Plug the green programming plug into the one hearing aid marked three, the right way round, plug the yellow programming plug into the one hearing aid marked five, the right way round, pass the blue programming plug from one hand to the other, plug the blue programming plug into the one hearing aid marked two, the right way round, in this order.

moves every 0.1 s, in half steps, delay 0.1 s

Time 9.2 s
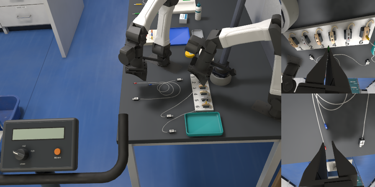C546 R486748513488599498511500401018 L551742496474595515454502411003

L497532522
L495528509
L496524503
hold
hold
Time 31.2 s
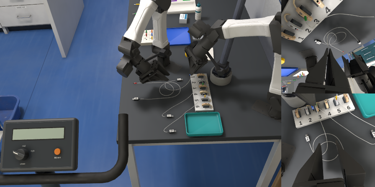C546 R514736501566573481487485402035 L539733505452587515422467446003

L583528526488500434500
L581534526488500434500
L575540525488500438500
L568544522489500444500
L559542515490498454500
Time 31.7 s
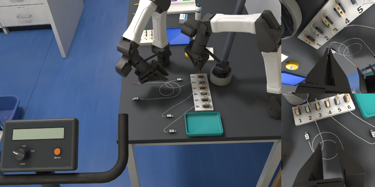C546 R513736502566573480489483402035 L548737510481598511415489449003

L545542512
L533544510497498479500
L521540511
L513538510
hold
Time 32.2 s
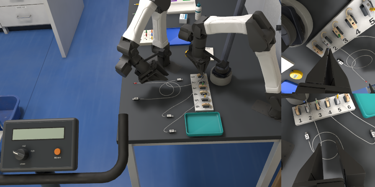C546 R513736502566573480490482402035 L553743512495600507414500448003

hold
L507526509500500496500
hold
hold
L505518505
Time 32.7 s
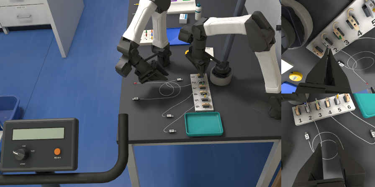C546 R513736502566573480490482402035 L553744512496600507414500448003

L501514504
L497510508500500498500
L494506513502500498500
L494508513
L495512509500500498500
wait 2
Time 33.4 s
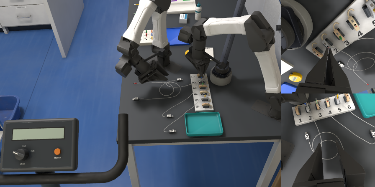C546 R513736502566573480490482402035 L553745512496600507414500448003

hold
L495508509
hold
L497512508500500498500
L497516508499500496500
L497522506
L497526506497500494500
L499526506
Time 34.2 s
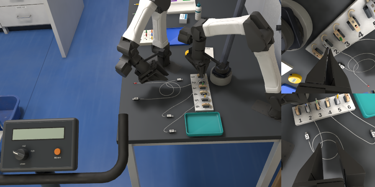C546 R513737502566573480490483402035 L553746511497600506414501448003

L499528506
L501536506499500494500
L503544504497500492500
L503552504497500490500
L505556505
L505556505497500490500
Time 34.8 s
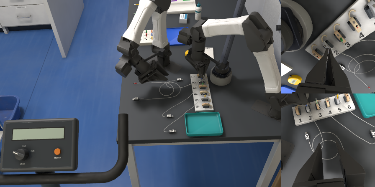C546 R513737502566573480490483402035 L553747511498600506414502448003

hold
hold
L500522500499500496500
L496496498500500502500
L494488497
hold
L496494500
L498500500
L498502502
hold
hold
L498502500500500500513
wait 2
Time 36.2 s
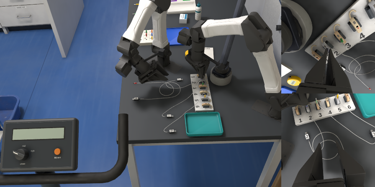C546 R513737502566573480490483402035 L553748511498600505415501448015

hold
L498494498
L495478491502502502500
L496462487
L498444484
L500422482505500505513
L498400482511500509500
L498388484516500516506
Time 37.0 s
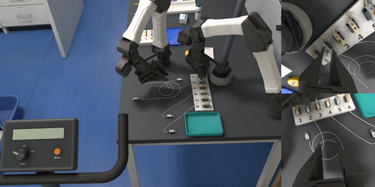C546 R513737502566573480490483402035 L554746510500600504414502448029

L494390487521500523500
L493402491523500525500
L493418493521500523500
L495440495518502516500
hold
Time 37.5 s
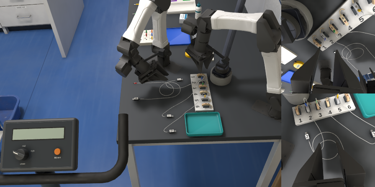C546 R513737502566573480490483402035 L553730508488598513415497447035

L498484498507502505500
L498492500
hold
hold
hold
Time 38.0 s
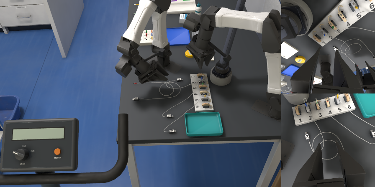C546 R513737502566573480490483402035 L552726507485598516415496447035

hold
hold
hold
hold
hold
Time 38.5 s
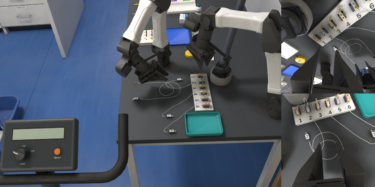C546 R513737502566573480490483402035 L552726507485598516415496447035

done
